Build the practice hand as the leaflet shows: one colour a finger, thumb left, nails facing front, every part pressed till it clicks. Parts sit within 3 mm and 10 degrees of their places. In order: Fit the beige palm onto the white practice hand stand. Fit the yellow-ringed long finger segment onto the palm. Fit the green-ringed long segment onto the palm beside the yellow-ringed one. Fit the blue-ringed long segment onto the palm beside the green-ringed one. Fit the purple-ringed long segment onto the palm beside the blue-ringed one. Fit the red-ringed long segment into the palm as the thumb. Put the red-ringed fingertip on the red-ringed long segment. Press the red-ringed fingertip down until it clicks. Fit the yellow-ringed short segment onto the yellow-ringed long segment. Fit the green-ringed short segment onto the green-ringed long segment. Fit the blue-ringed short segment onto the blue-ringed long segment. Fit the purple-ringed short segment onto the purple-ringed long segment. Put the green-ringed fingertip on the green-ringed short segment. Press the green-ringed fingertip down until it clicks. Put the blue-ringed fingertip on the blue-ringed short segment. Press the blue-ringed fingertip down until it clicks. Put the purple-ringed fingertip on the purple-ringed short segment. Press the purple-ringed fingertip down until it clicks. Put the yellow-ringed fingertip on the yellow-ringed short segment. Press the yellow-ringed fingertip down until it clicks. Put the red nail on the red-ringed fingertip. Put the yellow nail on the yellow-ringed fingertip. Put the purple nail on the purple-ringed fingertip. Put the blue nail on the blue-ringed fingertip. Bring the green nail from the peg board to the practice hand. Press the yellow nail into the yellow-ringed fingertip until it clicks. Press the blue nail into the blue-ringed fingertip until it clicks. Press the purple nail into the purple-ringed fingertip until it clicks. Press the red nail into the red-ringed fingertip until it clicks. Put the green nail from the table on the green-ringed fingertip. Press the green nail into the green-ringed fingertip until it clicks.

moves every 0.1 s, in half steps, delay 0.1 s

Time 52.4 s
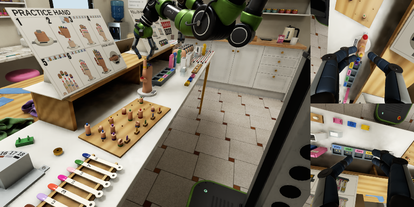C527 R537542534500600500490500401045t500469646i512531647m488531647e597526470 L486556478505600496401506515026t500522645i512479647m488479646e543512403

L479538375501478502500
L480548372501476502500
L479556375502472503500
L481560378501472504500
L480562379501470504500
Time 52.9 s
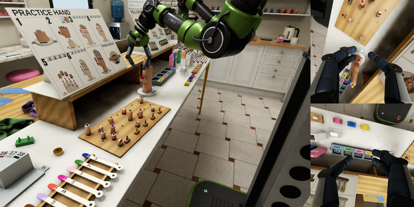C527 R537542534500600500490500401045t500469646i512531647m488531647e597526470 L481564450503600498400503497027t500522646i512479647m488479647e549522382

L480560379501470504500
L481560378499470503500
L481560381501472502500
L483560391501474502500
L486558406502478503500
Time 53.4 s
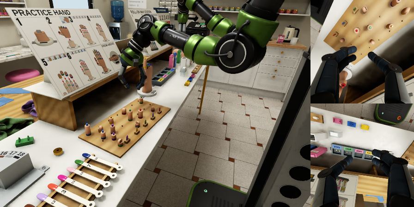C527 R537542534500600500490500401045t500469646i512531647m488531647e597526470 L476578424502600499403502475027t500522646i512479647m488479647e556526369

L492554438499484503500
L498546468
L499528491
hold
hold
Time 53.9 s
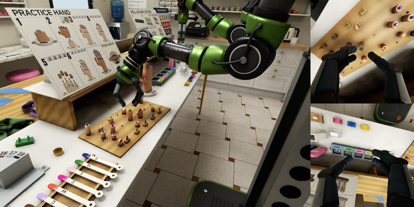C527 R537542533500600500490500401045t500469646i512531647m488531647e597526470 L475588414501600500406501467027t500522646i512479647m488479647e558527366

hold
hold
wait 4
L503500501
hold
hold
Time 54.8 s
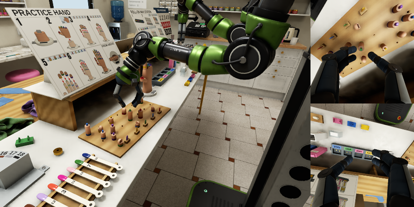C527 R537542534500600500490500401045t500469646i512531647m488531647e597526470 L474588414501600499406501467027t500522646i512479647m488479647e558527366

hold
L502508499501496502500
L503518498501490502500
L503532498501488502500
L503540498501490502500
L502540499
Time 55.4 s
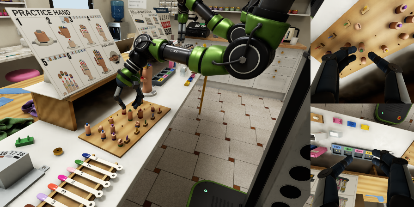C527 R537542534500600500490500401045t500469646i512531647m488531647e597526470 L475592414500600500408500462027t500522646i512479647m488479647e557527366

L502532499
L502520499
hold
hold
Lt500495500i500504500m500505500
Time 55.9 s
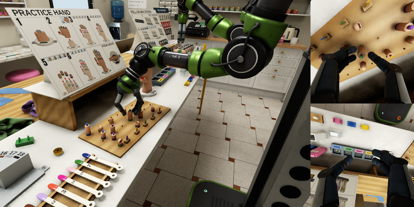C527 R537542534500600500490500401045t500469646i512531647m488531647e597526470 L475598414500600500408500461027t500522646i512479647m488479647e557527367

L503498498i500505500
Lt500494500i500505500m500506500
Lt500494500i500505500m500506500
Lt500494500i500505500m500506500
Lt500494500i500505500m500506500
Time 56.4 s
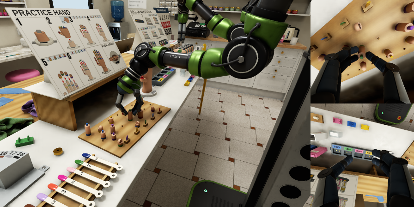C527 R537542534500600500490500401045t500469646i512531647m488531647e597526470 L475598414500600500408500461014t500516646i512484647m488485647e557527367

Lt500500499i500501500m500506500
L502500499t500495497i500504498m500504498
Lt500488494i500509496m500508496
Lt500485494i500511496m500508496
hold
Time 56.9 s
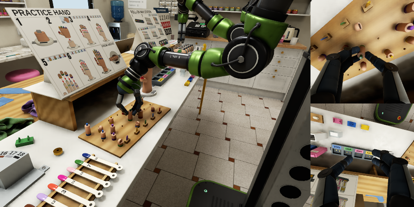C527 R537542534500600500490500401045t500469646i512531647m488531647e597526470 L475598414500600500408500461008t500513645i512486647m488489647e557527367

Lm500509496
Lt500488495i500511496
Li500512495
hold
hold
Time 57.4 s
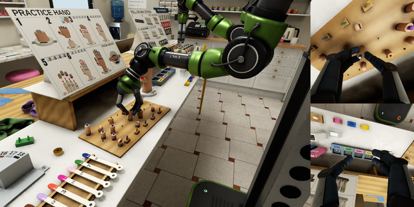C527 R537542534500600500490500401045t500469646i512531647m488531647e597526470 L475598414500600500408500461007t500512645i512486647m488489647e557527367

L502484499
L502468499
L502442499
L502424503t500487494i500512495m500510495
L505406523500504500500i500513495
